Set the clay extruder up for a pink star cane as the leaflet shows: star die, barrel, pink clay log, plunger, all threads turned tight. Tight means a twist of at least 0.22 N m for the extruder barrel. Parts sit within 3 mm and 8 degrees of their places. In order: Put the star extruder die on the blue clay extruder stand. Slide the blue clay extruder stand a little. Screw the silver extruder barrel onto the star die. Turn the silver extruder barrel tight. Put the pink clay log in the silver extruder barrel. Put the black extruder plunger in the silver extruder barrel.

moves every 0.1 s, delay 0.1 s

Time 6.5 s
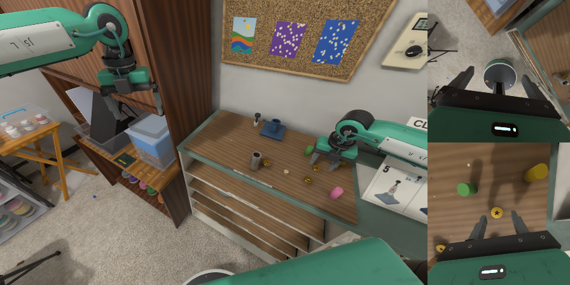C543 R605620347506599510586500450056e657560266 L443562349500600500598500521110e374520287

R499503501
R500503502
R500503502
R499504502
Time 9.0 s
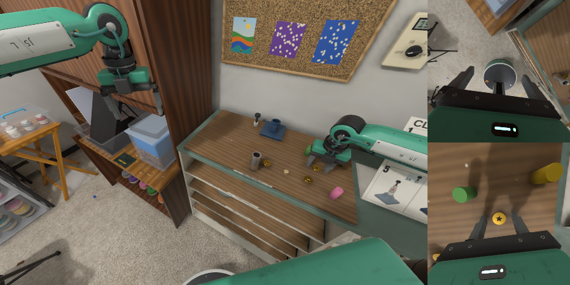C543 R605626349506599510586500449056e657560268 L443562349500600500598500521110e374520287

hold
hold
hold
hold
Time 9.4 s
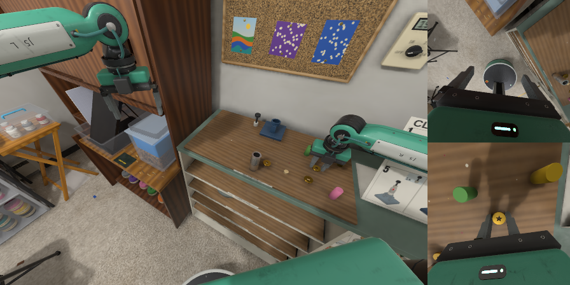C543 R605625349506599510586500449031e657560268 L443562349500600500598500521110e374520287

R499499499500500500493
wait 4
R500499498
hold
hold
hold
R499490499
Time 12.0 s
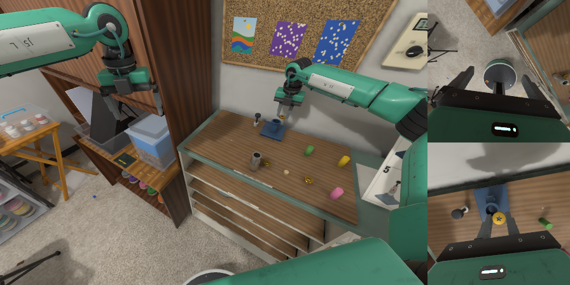C543 R579600407506599509586499450031e625548320 L443563349500600500598500521110e374519287

R496510507
R500507501
R500502499
hold
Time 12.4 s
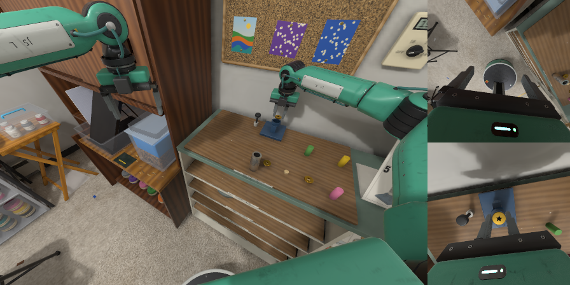C543 R578604411506599510586500450031e621549323 L443562349500600500598500521110e374519287

hold
R498503498
R497506497
R497507496
R498505497
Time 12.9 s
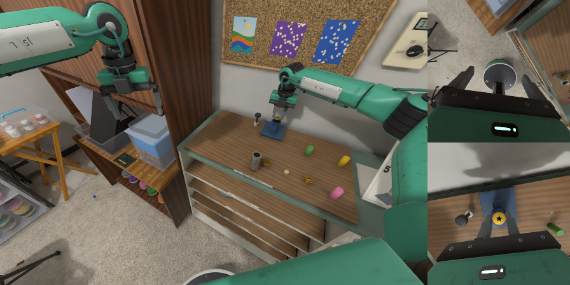C543 R577605411506599510586500450031e621549323 L443562349500600500598500521110e374519287

R499503498
hold
hold
hold
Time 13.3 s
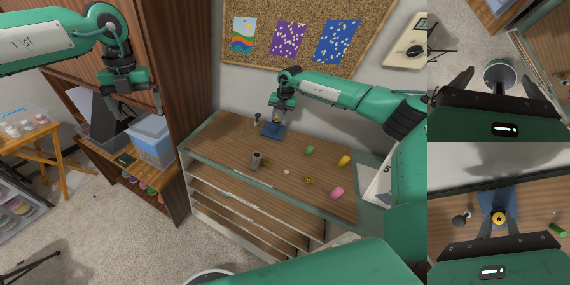C543 R577607410506599510586500450031e621550323 L443562349500600500598500521110e374519287

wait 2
R499499499
R499500499
R499501499
R499501499
R499501498
R499501498
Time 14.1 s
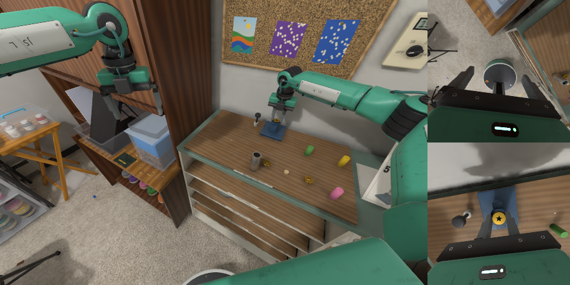C543 R577608411506599510586500450031e621550323 L443562349500600500598500521110e374519287

R499501499
R499502499
R499499499
hold
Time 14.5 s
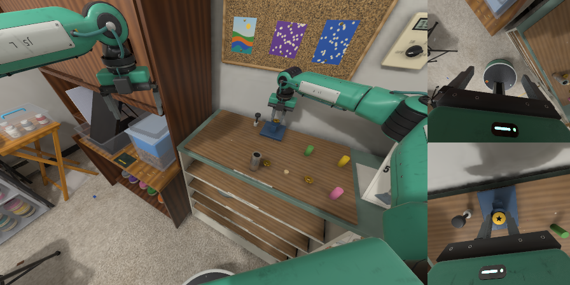C543 R577609411506599510586500450031e621551324 L443562349500600500598500521110e374519287

hold
hold
hold
hold
R500499499500500500531
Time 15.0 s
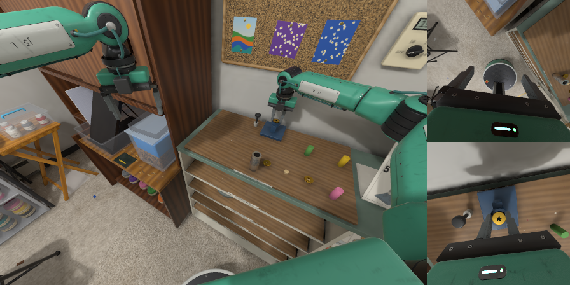C543 R576609411506599510586500450031e621551324 L443562349500600500598500521110e374519287

hold
R499499498
hold
hold
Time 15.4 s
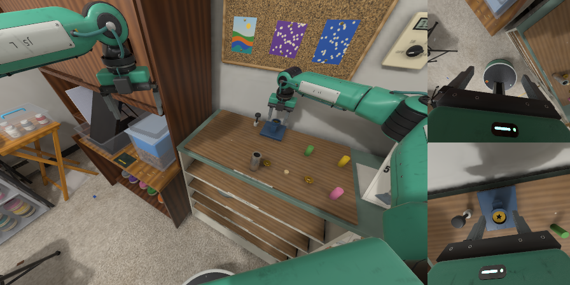C543 R576609410506599510586500450062e621551323 L443562349500600500598500521110e374519287

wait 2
R499502498
R498505497
R499506497
R499504497
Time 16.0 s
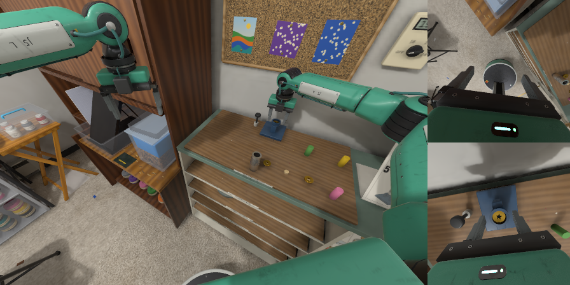C543 R576610410506599510586500450062e621551323 L443562349500600500598500521110e374519287

R499502498
hold
hold
R499498499500500500477
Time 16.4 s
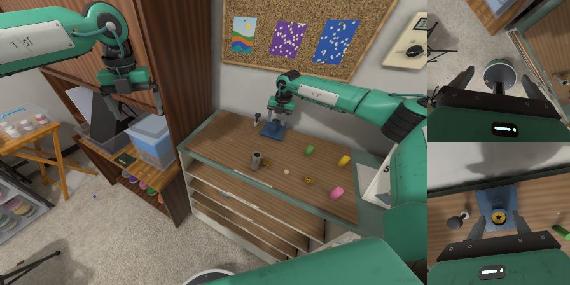C543 R576612410506599510586500450062e621552323 L443562349500600500598500521110e374519287

hold
hold
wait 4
R498498497
R497497495
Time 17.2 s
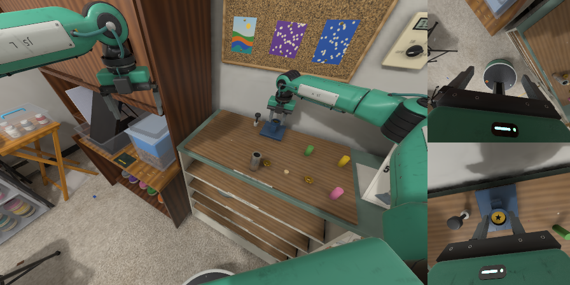C543 R576612410506599510586500450046e621552323 L443562349500600500598500521110e374519287

R495497492
R493497488
R492497487
R492497487
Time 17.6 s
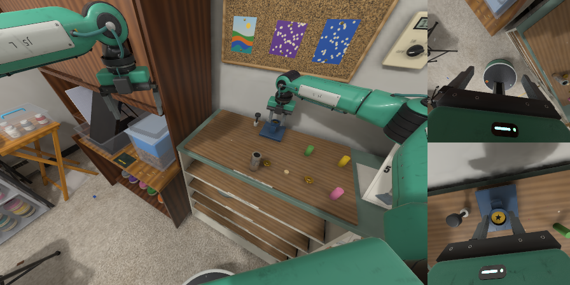C543 R575612407506599510586500449046e622552322 L443562348500600500598500521110e374519286

R493497488
R494497489
R495497491
R496497494500500500516
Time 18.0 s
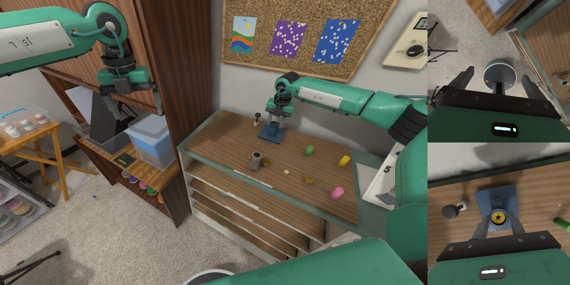C543 R572612403506599510586500450046e624552321 L443562348500600500598500521110e374519287

R497497496
hold
hold
hold
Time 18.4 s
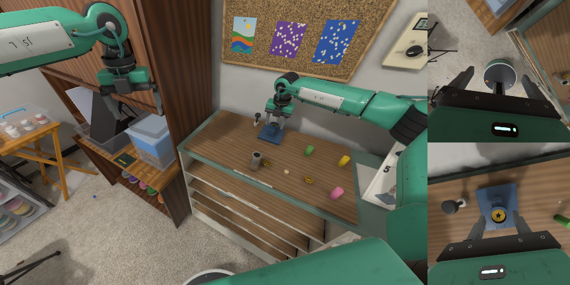C543 R572611402506599511586500450062e625552321 L443562349500600500598500521110e374519287

R500500499
hold
hold
hold
R500488498
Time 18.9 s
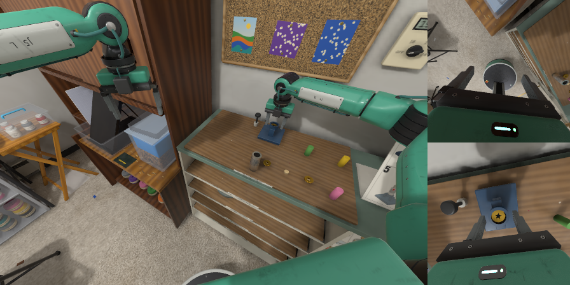C543 R572611402506599510586500450062e624552321 L443562349500600500598500521110e374519287

R499478497
R493473490499500501500
R487474480499500501497
R479479467499500501500
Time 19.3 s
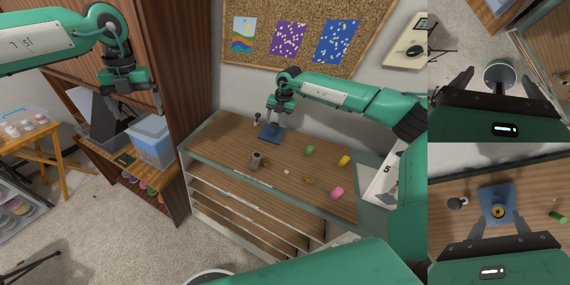C543 R571604400506599510586500450062e625549320 L443562349500600500598500521110e374519287

R473484458498500501500
R471488453497500501500e504493495
R469491452497500502500
R469492451497500502500
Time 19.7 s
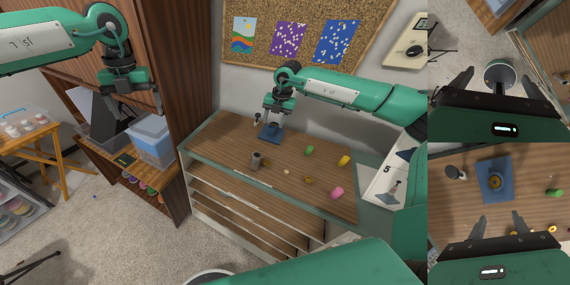C543 R561597384504600508586500450059e628546317 L443562349500600500598500521110e374519287

R469493452496500502500
R469494452496500502500
R470496452497500502500
R473501457e494496505
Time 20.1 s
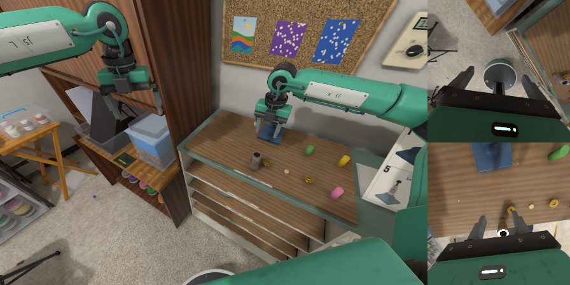C543 R548594363502600503586500450059e629545316 L443562349500600500598500521110e374519287

R477507464498500501500e493496506
R485511476498500501500e495501505
R493513488
R498508496
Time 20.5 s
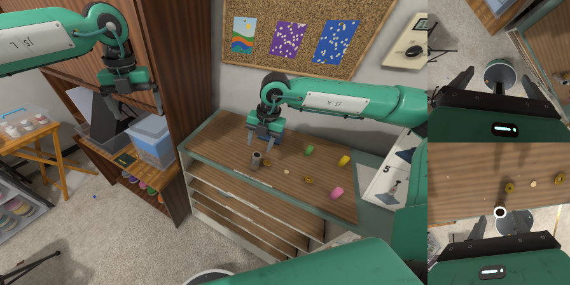C543 R539597348501600501586500450059e627544318 L443562349500600500598500521110e374519287

hold
hold
hold
R500510499
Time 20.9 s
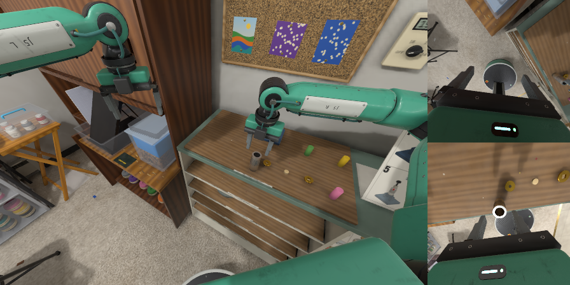C543 R538599348500600500586500450059e627545318 L443562349500600500598500521110e374519287

R501521499
R502525498
R502524499
R501518499
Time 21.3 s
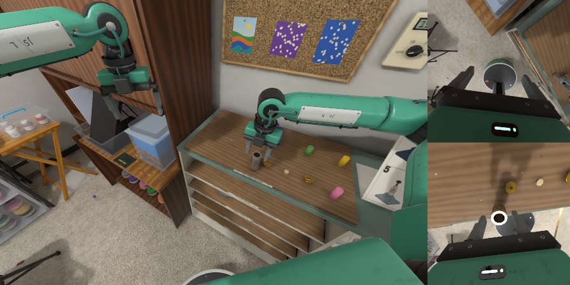C543 R539608347500600500586500450059e627549318 L443562349500600500598500521110e374519287

R499510499
R499504499500500500500
hold
hold
